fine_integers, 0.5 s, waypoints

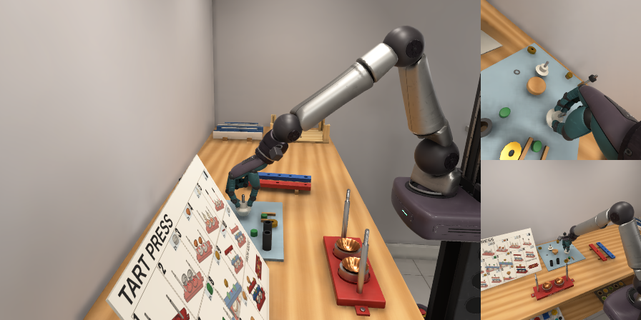R 614 146 55, 0 0 -100, 100 -1 0, 16, tips 15 29 124, 23 61 126, 5 61 125, -10 41 60, -21 40 55. Base. Camera 540 1051 488, 8 -94 -32, -100 -9 0
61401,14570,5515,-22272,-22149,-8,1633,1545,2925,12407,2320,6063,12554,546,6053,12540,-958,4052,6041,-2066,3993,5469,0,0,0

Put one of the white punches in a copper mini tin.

55878,20112,11836,-22301,-22158,22,221,1645,4624,11907,2244,5341,12259,536,5215,12204,-960,4102,5767,-2094,4034,5202,14,-31,1
